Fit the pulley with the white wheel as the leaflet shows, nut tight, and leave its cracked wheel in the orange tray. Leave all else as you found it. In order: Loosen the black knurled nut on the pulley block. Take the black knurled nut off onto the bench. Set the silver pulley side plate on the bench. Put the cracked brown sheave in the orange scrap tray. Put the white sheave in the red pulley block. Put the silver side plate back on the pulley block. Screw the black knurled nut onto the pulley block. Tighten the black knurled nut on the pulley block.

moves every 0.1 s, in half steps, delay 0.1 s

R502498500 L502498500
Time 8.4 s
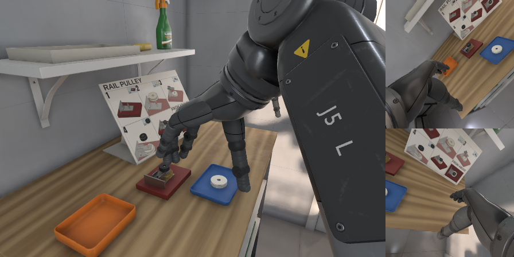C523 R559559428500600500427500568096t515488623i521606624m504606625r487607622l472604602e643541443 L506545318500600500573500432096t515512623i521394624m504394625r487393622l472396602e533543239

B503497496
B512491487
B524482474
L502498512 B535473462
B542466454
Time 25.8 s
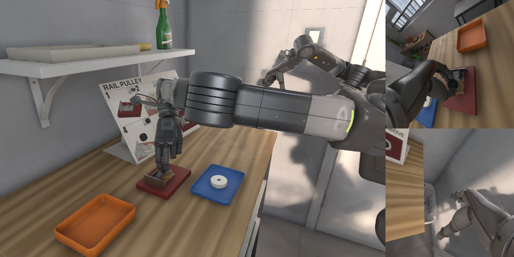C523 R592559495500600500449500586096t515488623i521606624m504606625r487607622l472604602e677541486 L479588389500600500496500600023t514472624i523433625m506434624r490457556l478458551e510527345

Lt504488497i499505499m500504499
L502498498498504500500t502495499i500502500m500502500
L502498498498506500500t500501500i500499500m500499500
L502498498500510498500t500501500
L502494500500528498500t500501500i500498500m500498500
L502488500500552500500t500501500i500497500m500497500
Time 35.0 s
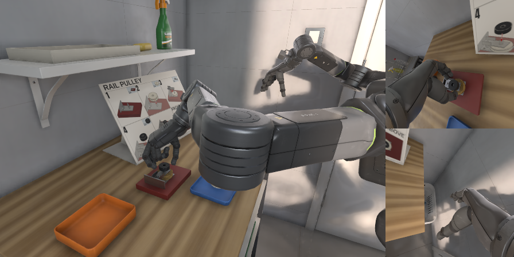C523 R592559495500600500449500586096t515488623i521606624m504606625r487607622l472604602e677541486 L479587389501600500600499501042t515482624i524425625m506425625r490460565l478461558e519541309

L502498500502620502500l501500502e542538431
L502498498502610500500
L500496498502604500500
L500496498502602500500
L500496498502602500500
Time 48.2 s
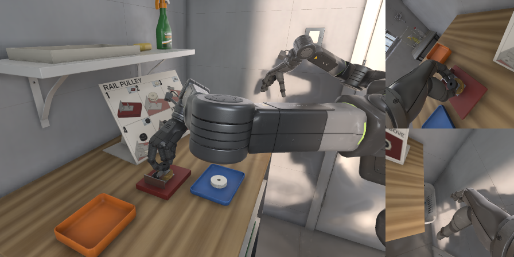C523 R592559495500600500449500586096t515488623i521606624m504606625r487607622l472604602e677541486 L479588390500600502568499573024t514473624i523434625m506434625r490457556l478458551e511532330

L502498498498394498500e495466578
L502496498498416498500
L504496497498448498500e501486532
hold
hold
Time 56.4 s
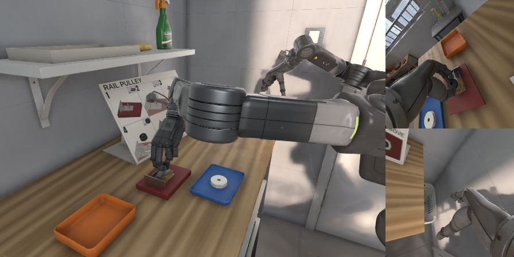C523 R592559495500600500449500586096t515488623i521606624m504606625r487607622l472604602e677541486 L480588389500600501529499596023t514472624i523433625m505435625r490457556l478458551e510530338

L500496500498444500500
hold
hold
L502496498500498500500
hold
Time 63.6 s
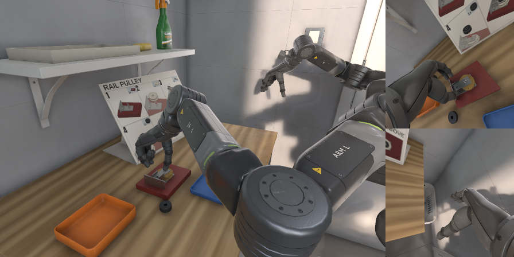C523 R592559495500600500449500586096t515488623i521606624m504606625r487607622l472604602e677541486 L476584382500600500589499454039t515480624i524425625m506425625r490460566l478461560e526550298

hold
hold
L504514499
L506530499
L506538497
L504530497500502502500
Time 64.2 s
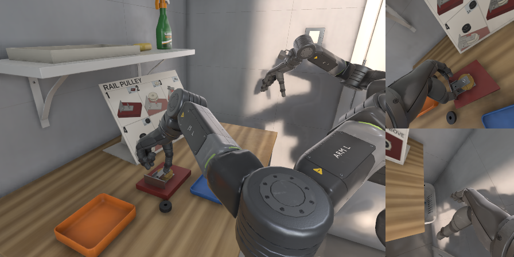C523 R592559495500600500449500586096t515488623i521606624m504606625r487607622l472604602e677541486 L476588382500600500589500454039t515480624i524425625m506425625r490460566l478461560e527550298

L502516500
hold
hold
hold
Lt500495500i500505500m500506500
Lt500489500i500511500m500511500
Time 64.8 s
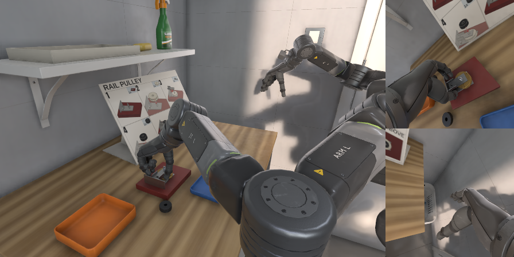C523 R592559495500600500449500586096t515488623i521606624m504606625r487607622l472604602e677541486 L476591382499600500588500453039t515480624i524426625m506426625r490460566l478461560e527550297

Lt500489500i500512500m500512500
Lt500499500i500501500m500501500
Lt501495498i499501499m500502498r500500498l500499499
Lt501489496i499503498m500504497r500500497l501500497
Lt501487496i499506498m500506497l501499497
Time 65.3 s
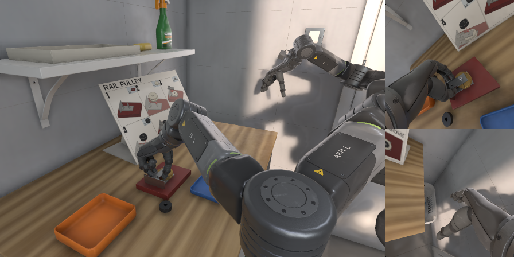C523 R592559495500600500449500586096t515488623i521606624m504606625r487607622l472604602e677541486 L476591382500600500588500453023t515472624i523433625m506434625r490460565l478461559e527550297

Lt501489497r500500497
Lm500506498r500500497l501499498
Ll500500498
Lr500500497l500500498
hold
Lr500499497l500499498
L504494499
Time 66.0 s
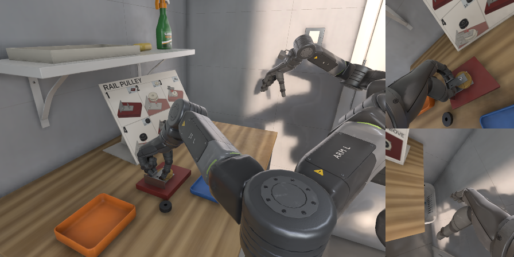C523 R592559495500600500449500586096t515488623i521606624m504606625r487607622l472604602e677541486 L476591382500600500588500453022t515471623i523434625m507434624r490460560l479460554e527550297

L502478500
L500460500t500489497r500499498l500499498
L492448503500500500500
L477448509
L445464524r500499499
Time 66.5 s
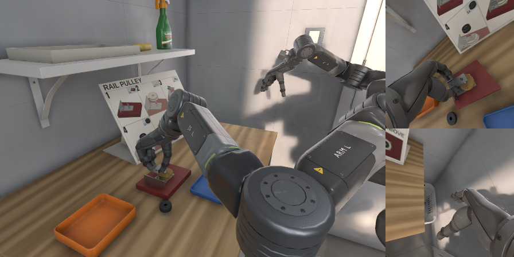C523 R592559495500600500449500586096t515488623i521606624m504606625r487607622l472604602e677541486 L475585383500600500588500453021t515471623i523434625m507434625r490458557l478458551e526550298

L416482537
L397498543
L399508541
L420534532
L447560522
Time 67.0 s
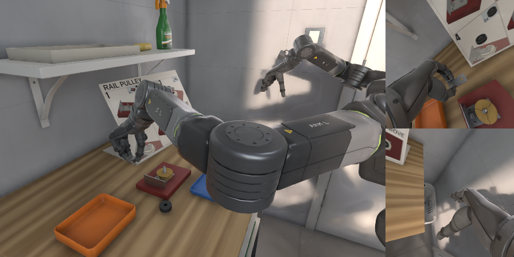C523 R592559495500600500449500586096t515488623i521606624m504606625r487607622l472604602e677541486 L454583391501600500588499453021t515471623i523434625m507434625r490457556l478458551e518539311

L473578510
L490574501
L502558498
L504538497
L504516499
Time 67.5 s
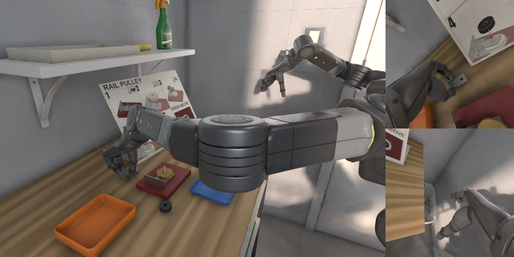C523 R592559495500600500449500586096t515488623i521606624m504606625r487607622l472604602e677541486 L449600394500600500588500453021t515471623i523434625m507434625r490457556l478458551e515537317

hold
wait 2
L502498500
Lt500494499i500503499m499503499
Lt501500500i500500501m500501500
Lt500501500i500499500m500499500
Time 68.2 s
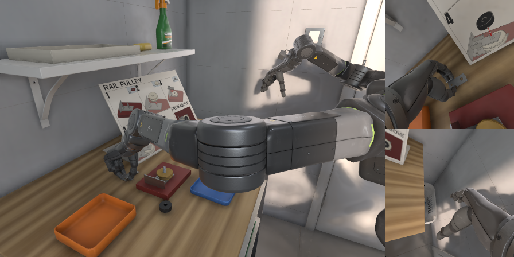C523 R592559495500600500449500586096t515488623i521606624m504606625r487607622l472604602e677541486 L449601394500600500588500453022t515471624i523434625m506434625r490457556l478458551e515538318

L504496499t500501500i500498500m501498500
Lt500502500i500497500m500497500
Lt500502500i500497500m500497500
Lt500503500m500497500r500500501l500500501
Lt500503500i500498500m500497500r500500503l500501504
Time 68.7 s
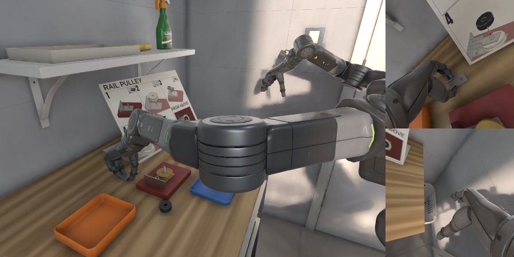C523 R592559495500600500449500586096t515488623i521606624m504606625r487607622l472604602e677541486 L449601394500600500588500453029t515474624i523430625m507431625r490457556l478458551e515538318

Lt500503500r500501503l500501503
Lr500502507l501502505
Lt500502500i500499500l500500503
Lr500500504l500500503
Lr500500502l500500502
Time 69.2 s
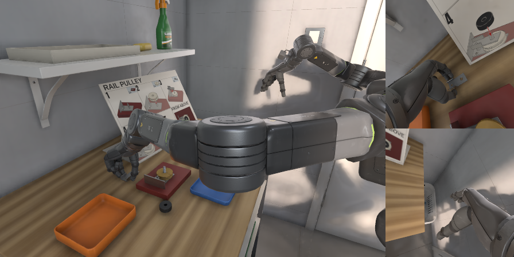C523 R592559495500600500449500586096t515488623i521606624m504606625r487607622l472604602e677541486 L449601394500600500588500453034t515478624i523429625m507428625r490460564l478460557e515538317

Lr500500502
hold
L502494500t500504500i500496500m499496500l501500501
L502476500t500510500i500490500m499491500
L504454499t500512500i500488500m500488500l500501501
L510434499l500501501
L520426497
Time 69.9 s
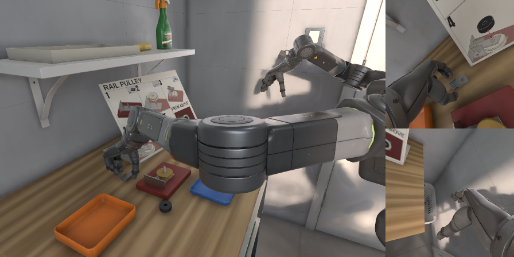C523 R592559495500600500449500586096t515488623i521606624m504606625r487607622l472604602e677541486 L449597394500600500588500453051t515486624i524419625m506420625r490459566l479460559e515537317

L538428494
L557438492
L579456488
L595474486
L605488485
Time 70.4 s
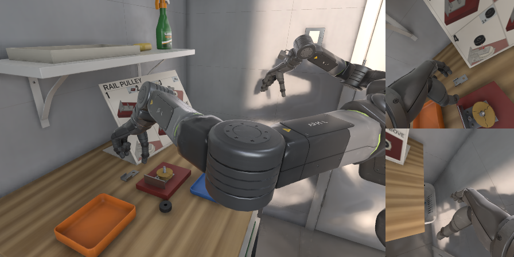C523 R592559495500600500449500586096t515488623i521606624m504606625r487607622l472604602e677541486 L459583392499600500588501453060t515491624i524416625m507415625r490459566l479461560e518539310

L601498485
L579510488
L553520492e514518484
L528518496
hold
